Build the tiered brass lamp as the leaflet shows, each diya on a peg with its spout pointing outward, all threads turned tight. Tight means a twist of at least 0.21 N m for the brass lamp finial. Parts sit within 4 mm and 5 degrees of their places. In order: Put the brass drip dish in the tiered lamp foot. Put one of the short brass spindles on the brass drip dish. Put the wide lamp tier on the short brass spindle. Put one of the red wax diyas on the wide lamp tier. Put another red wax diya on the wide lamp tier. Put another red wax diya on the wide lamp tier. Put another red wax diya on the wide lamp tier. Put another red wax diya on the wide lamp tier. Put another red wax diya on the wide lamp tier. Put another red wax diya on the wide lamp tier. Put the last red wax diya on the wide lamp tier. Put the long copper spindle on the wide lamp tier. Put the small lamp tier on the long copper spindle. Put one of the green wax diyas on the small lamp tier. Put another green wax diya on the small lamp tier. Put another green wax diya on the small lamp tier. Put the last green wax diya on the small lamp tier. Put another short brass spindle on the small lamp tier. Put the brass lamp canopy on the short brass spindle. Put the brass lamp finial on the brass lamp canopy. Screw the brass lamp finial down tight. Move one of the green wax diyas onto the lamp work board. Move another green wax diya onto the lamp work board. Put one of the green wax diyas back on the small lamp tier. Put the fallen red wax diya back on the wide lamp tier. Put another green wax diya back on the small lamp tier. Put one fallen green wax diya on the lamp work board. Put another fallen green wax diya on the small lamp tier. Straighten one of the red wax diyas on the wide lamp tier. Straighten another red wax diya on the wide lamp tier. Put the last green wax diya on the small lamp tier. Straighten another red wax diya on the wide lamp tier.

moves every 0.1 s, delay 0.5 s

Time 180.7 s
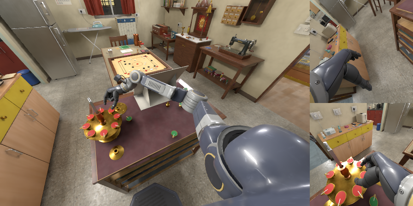C545 R438608356461576448419500559029t515516624i515578625m506543574r490540566l478539560e548582333 L333615261500600500549500413096t515512623i521394624m504394625r487393622l472396602e391601190 E475545

R481532527503516497500e473501501
R477531525503515497500e465501500
R477529522502513498500e462501498
R482526516501510499500
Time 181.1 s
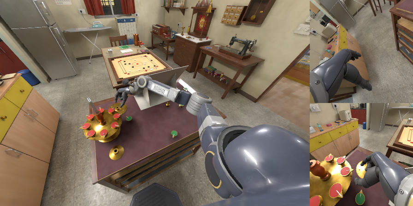C545 R442620369454578458433500574029t515516624i515578625m506543574r490540566l478539560e552585332 L333615261500600500549500413096t515512623i521394624m504394625r487393622l472396602e391601189 E475545

R489520510501507499500
R495511504
hold
hold
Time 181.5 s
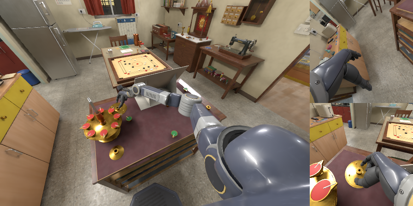C545 R434635382450582472451500587029t515516624i515578625m506543574r490540566l478539560e542586332 L333615261500600500549500413096t515512623i521394624m504394625r487393622l472396602e391601189 E475545

hold
hold
hold
R500498499
